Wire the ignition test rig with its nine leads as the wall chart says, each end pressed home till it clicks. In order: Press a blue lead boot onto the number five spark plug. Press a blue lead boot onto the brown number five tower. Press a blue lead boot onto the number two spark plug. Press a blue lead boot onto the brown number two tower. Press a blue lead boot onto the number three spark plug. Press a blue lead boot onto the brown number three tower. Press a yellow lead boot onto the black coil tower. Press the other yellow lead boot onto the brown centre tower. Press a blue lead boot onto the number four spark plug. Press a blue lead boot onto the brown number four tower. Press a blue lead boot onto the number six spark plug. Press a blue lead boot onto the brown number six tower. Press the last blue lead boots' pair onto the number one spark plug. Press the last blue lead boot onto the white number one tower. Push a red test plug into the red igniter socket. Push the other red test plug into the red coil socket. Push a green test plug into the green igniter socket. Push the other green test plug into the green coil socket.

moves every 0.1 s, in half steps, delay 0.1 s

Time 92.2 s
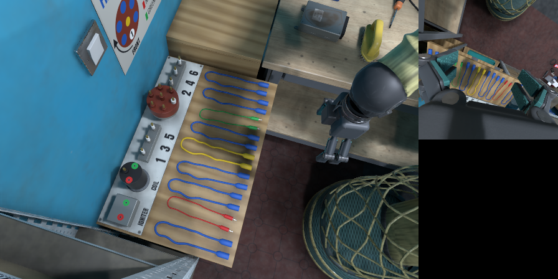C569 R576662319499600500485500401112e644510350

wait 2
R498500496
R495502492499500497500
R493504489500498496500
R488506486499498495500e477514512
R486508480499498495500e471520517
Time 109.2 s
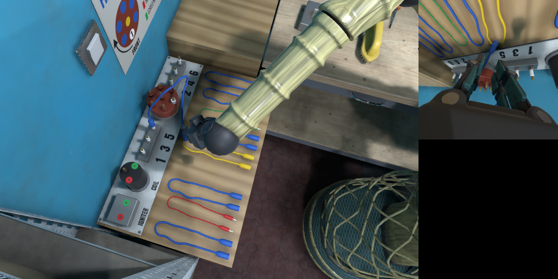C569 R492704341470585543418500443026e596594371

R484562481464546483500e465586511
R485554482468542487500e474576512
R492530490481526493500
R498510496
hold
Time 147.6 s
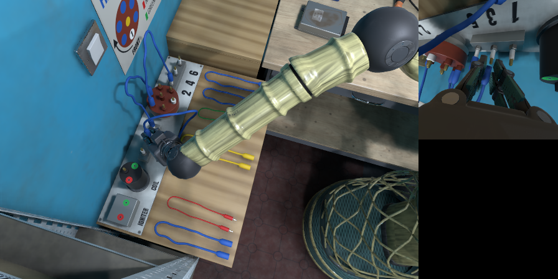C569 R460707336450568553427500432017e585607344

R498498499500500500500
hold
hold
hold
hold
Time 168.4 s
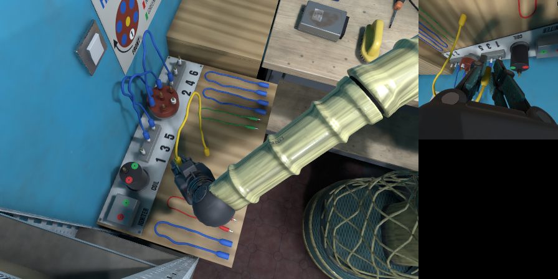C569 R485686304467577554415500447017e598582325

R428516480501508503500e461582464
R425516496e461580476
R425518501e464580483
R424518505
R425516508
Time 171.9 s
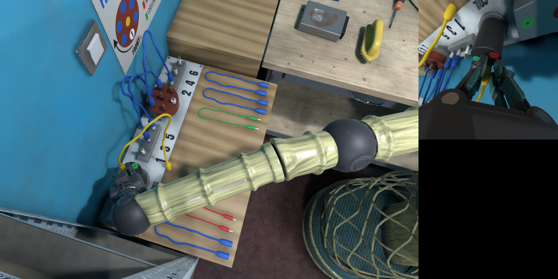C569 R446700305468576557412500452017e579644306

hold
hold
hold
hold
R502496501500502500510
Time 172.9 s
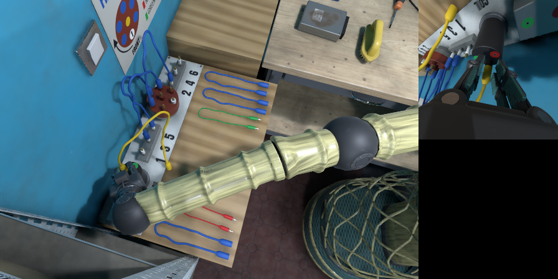C569 R446699305469576556412500452026e579643307

R507476488519478511500e512394523
R516464486523472516500
R518466483525466517500
R528468484521466515500e529388518
R545472488513470510500e526400546
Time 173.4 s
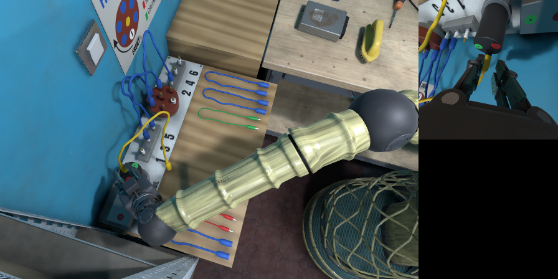C569 R449692301446560560426501433026e583619309

R566478496500478500500e526404561
R583492501488488488500e531410565
R594498503482494480500e529420572
R597504505478498475500e528434578
R585506507478500475500e524448564
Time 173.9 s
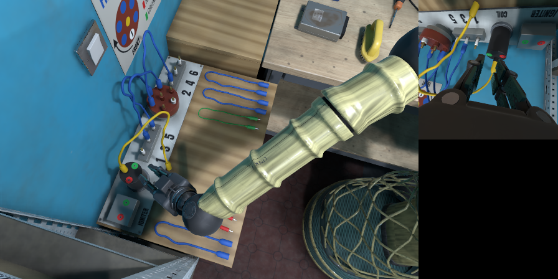C569 R469689300441566548437501422026e591593323

R566506507482500480500e520462545
R540502503489502487500
R516502500495502492500
R502502501
hold
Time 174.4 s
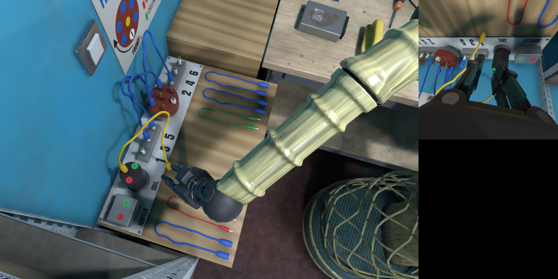C569 R482690301450577540437499422026e596584333

hold
R500502500498500499522
R500516507496498495500
R501538517491496492500
R502568532482492484500e477538573
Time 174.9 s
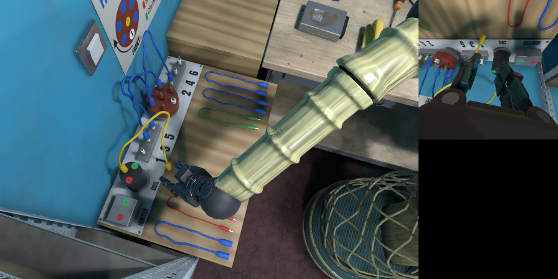C569 R482693302451579537438499422049e596585335

R503590542476488478500e471560602
R502596546474486477500e471572606
R503590542476486478500e474576597
R504570533481490481500e481566577
R504550524487492487500e487552555
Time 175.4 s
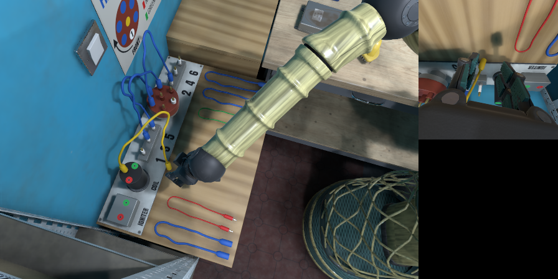C569 R483717313466593514446492416048e589603361

R502526513492496493500
R501508503
hold
hold
hold
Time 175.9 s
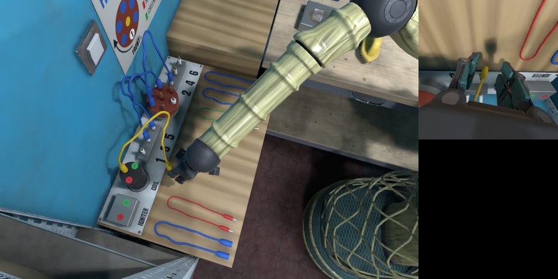C569 R483721314468594510448491415048e588607365

hold
hold
R493508503502500501484
R483518508502500504500
R473530514504500505500
R466534517503500507500
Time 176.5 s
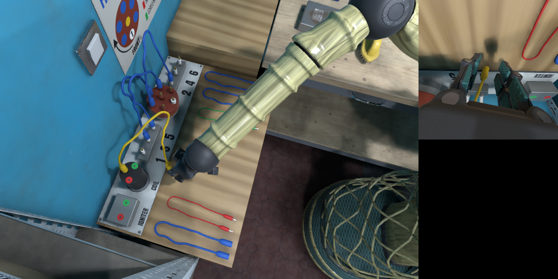C569 R481723316467594511448491415032e587609363

R470530515502500504500
R479522511
R490510505501500503500
R496504502
hold
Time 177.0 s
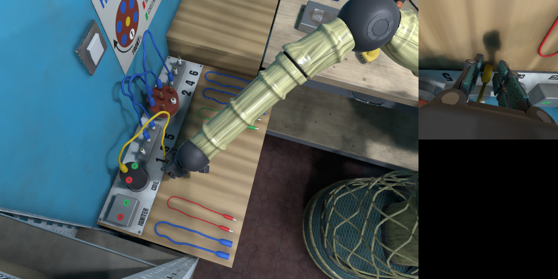C569 R475729319465593513448492415032e585614362

hold
hold
R500500500500500500468
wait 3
R501498498
hold
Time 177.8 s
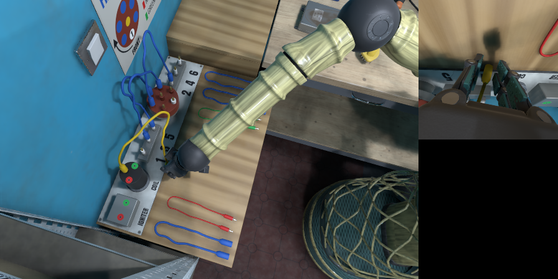C569 R475730319464593513448491415031e585614362

hold
hold
R502486501e500498507
R501460503e510482515
R505434519503494502500e520458521
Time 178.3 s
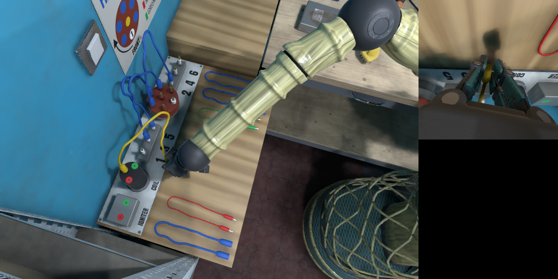C569 R475728319464593513448492415017e585614362

R515416544510488506500e534434532
R523408566514484511500e546420547
R526408577513482513500e554418554
R520416582512482512500e555430557
R511428586511484509500e551450559
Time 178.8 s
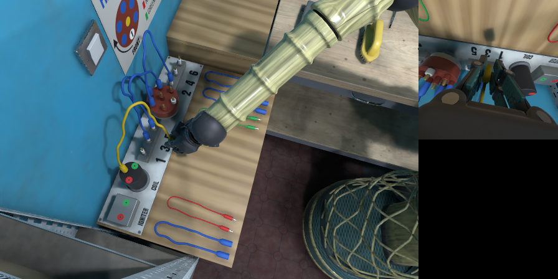C569 R480705334455588516460496408017e595596372

R498444592509488508500e542472563
R486460599506490506500e532494566
R474474604503492502500e523514566
R468484607502494501500e517528564
R461496591500494500500
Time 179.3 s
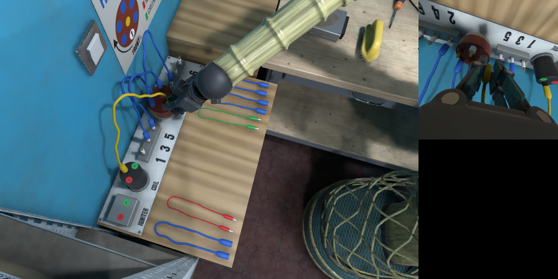C569 R478693360449584516470500405017e606591389

R455508562
R462510531
R481504507
R497496498
R501496498
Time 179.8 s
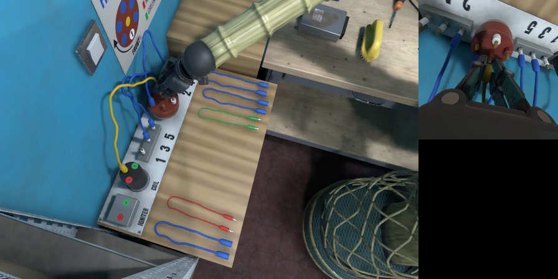C569 R470694372449585515472500404017e605599396

hold
hold
hold
hold
hold
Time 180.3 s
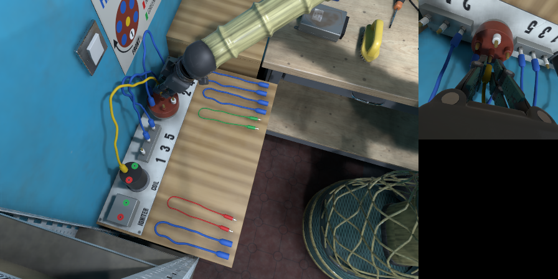C569 R470694372449584515472500404017e605599395

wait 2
R501500498
R501508498499500502500
R501516498498500503500
R501522498
R501524498
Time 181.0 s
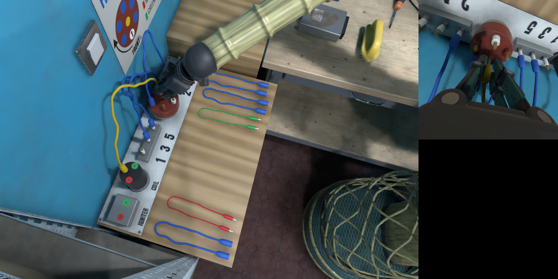C569 R470696372448584515472499404017e605599395

R501526498e493514503
R499528497
R500530500
R500532500
hold
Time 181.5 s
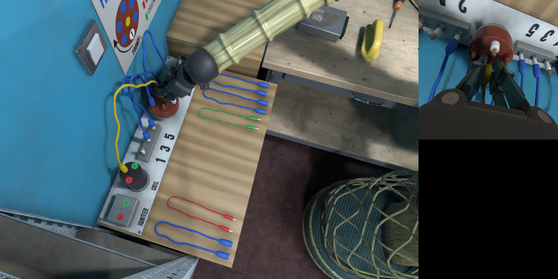C569 R470700372446583515472499404017e604601395

hold
R499512497
R499500497
R499496497
hold
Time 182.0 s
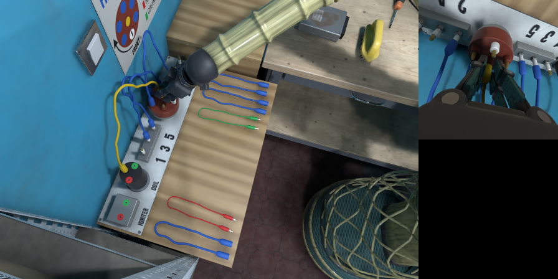C569 R470701372447583515472499404017e604601395

hold
R501496498500500500510
R501496498500500500509
hold
R500498500
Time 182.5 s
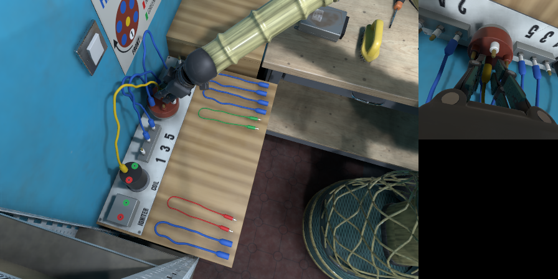C569 R470701372448584515472499404027e604601395

R504498500
R514496497
R529490492
R546486486e527470514
R563482482499500497500
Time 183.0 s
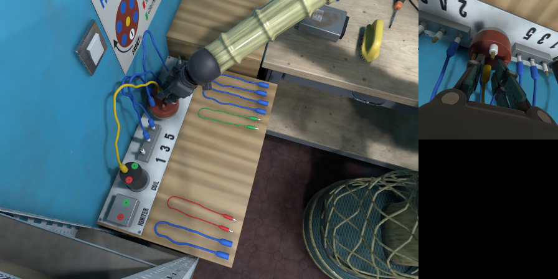C569 R473700371447584515472499404026e605598395

R572478481497500493500
R572476481498500492500
R563480482498500492500e532472520
R543488487498500492500
R519496495
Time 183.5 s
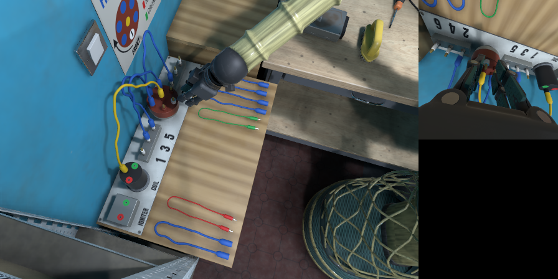C569 R491694366451586513472499404026e615587400

R505500499
hold
hold
hold
hold
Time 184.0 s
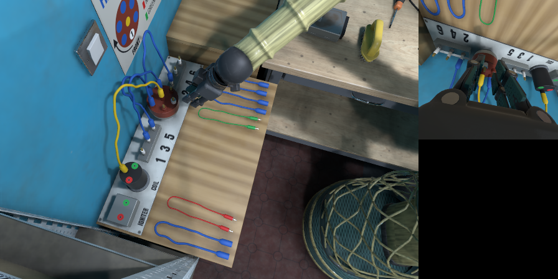C569 R493694365453587513472499404026e616587401

hold
hold
R511502505499500495538
R525510508498500485500
R547518515493500470500
R569526521488500458500e510538548
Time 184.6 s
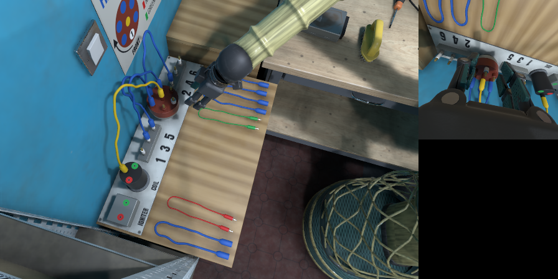C569 R497695366460591511471499404062e617588403

R591534527486500447500e509548555
R604540533485498437500e503554549
R609540533483498431500e497556540
R610540531482500430500e491556530
R610538531483500431500e488556523
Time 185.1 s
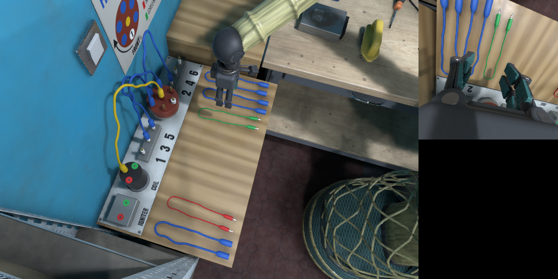C569 R523705374511599496472499404064e619599415

R609536533483498431500e484560518
R604536533484498434500e482560515
R596534530485500440500e484554511
R580526523489500449500e486546508
R558518516492500463500e488536504
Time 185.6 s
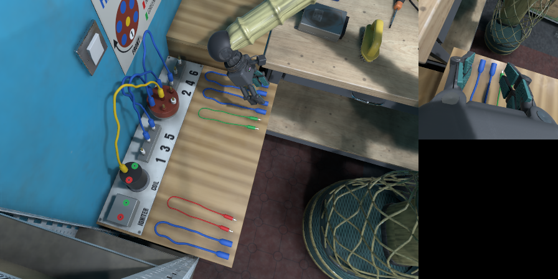C569 R550714381562576481472499404064e617613421

R531510507495498478500e493520500
R511504502e494512499
hold
R501500498501500498500
hold
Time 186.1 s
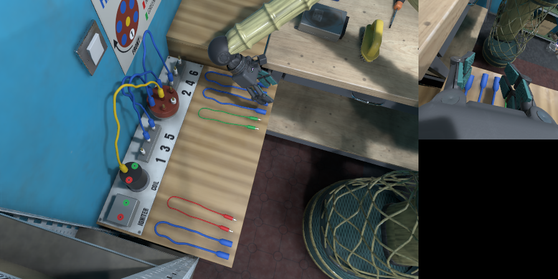C569 R556716383571567479473499404064e616619422

R500500500
hold
hold
R502510497500502500464
R500526496502504501500
R501544494
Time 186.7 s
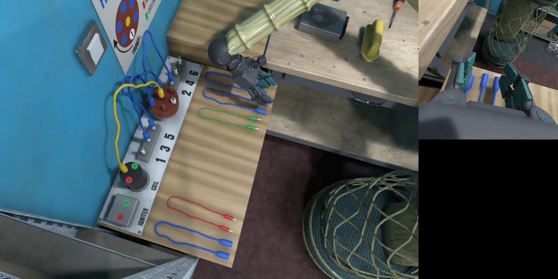C569 R556718382571567479472500404052e615619421

R500550493501504503500
R500546496e492526502
R501532498e495520501
R501516498e499510502
R499506497
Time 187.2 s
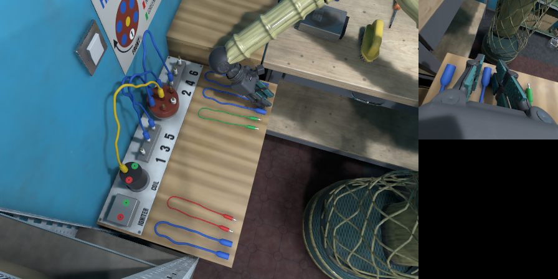C569 R556729382570568478470500405028e613625421

hold
hold
hold
R501500498500500500472
hold
hold
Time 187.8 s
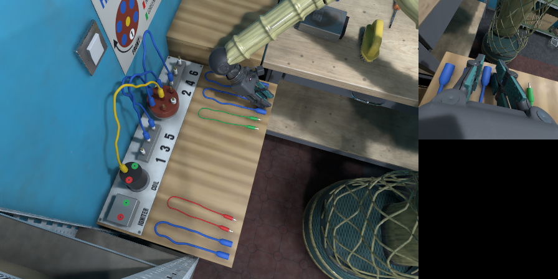C569 R556729382570568478470500405020e612625421

R500498500
R500486500
R498462499
R486446503503496514500
R465440507509490536500e537438513
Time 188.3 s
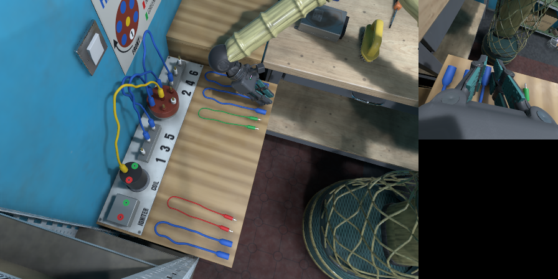C569 R555723382568570479471500404017e615620421

R449440511513486555500e548428517
R441444513514486565500e558428524
R439448516512486568500e563436527
R437452518510484569500e571448534
R439454519509484571500e572462539
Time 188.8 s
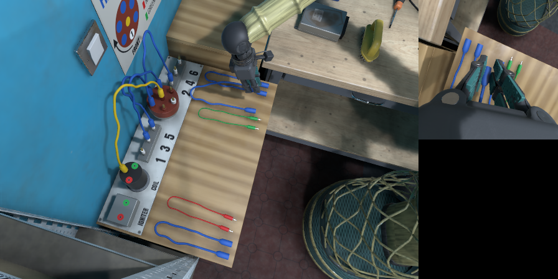C569 R541710386527596495482500402017e626606425

R439456519507484570500e575472543
R436462520504484570500e571488545
R435474522502484569500e564504546
R433490525499484567500e553518544
R430506527497484566500e538536542
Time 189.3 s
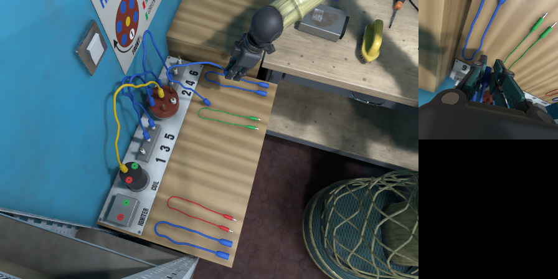C569 R524701392466594501498500400017e644601435

R426516525496484561500e522548537
R426522525495486551500e506558529
R427522524496490537500e488554516
R430518523497494524500e471538498
R431512521499496509500e453510476
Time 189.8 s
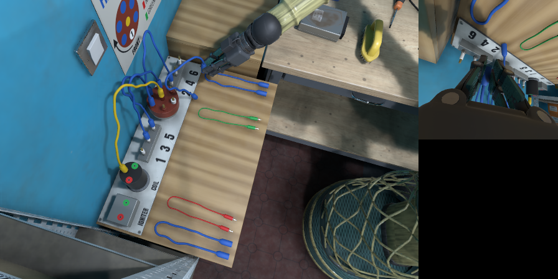C569 R503706400429570493510500401017e645613442

R430508518500498496500e442490457
R429502517502500489500e438496455
R430502518503502488500e442516465
R439502516502500489500
R453502511501500491500
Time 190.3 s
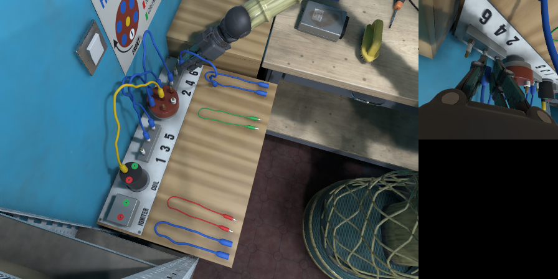C569 R486707405434575493511500401017e632614434

R470500507
R486498503501502498500
hold
hold
hold
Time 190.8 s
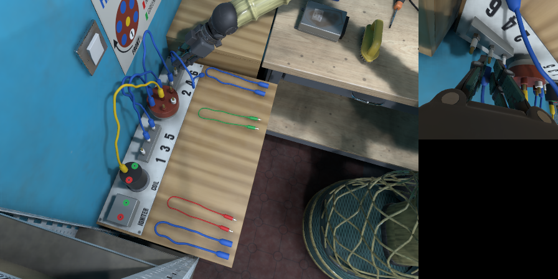C569 R481707407436577493511500401017e626618431

hold
hold
hold
hold
hold
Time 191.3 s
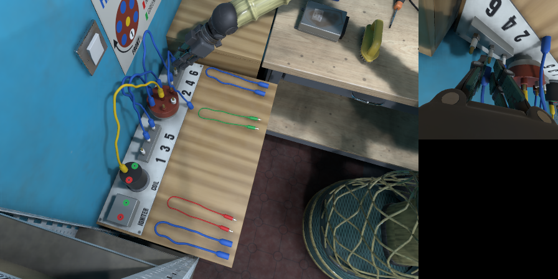C569 R481707407436577493511500401017e626618431

R499506497
R499516497498498499500
R498522499
R500526500
R501526498
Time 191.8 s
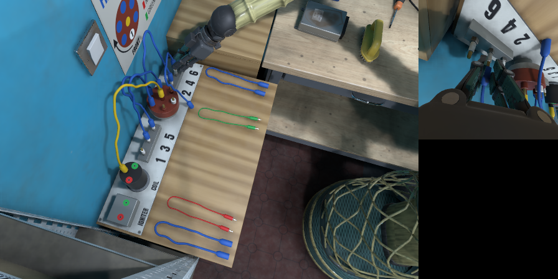C569 R480711407437577492512499401017e626620431

R501528498
R501530498500500500500
R501534498e493518500
hold
hold
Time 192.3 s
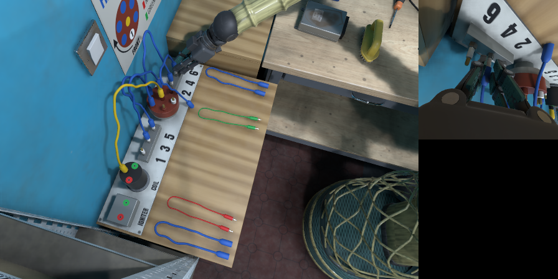C569 R481714407434575492511499401017e625621431

R499512497
R499500497
R499498497
R499496497
hold
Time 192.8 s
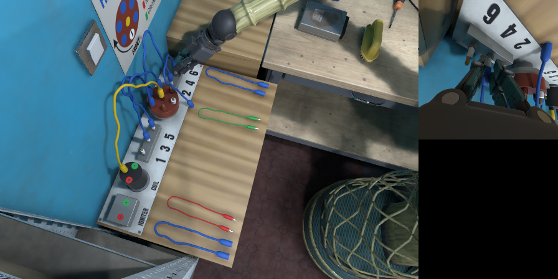C569 R480714407436576492511499401017e625621431

hold
R499504497
R499512497
R499522497
R499530497500500496500
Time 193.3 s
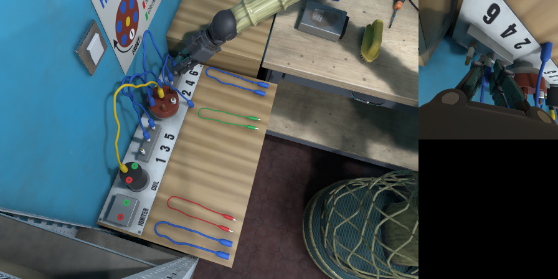C569 R481714407435576492511499401017e625621431

R498530499501500487500
R497528498503500480500
R497528498501500482500
R497530498501500491500
R498532499500500500500
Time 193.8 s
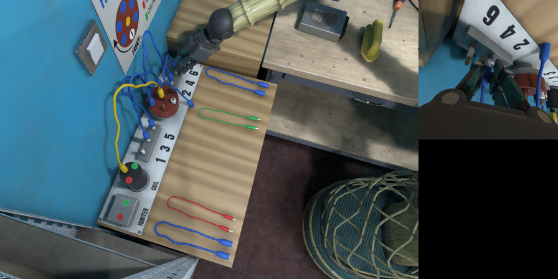C569 R480714407440579493511499401017e623621430

R500532500498500508500
R500534500498500511500e505510508
R501532498498500508500e502508504
R501532498499500502500
R499530497
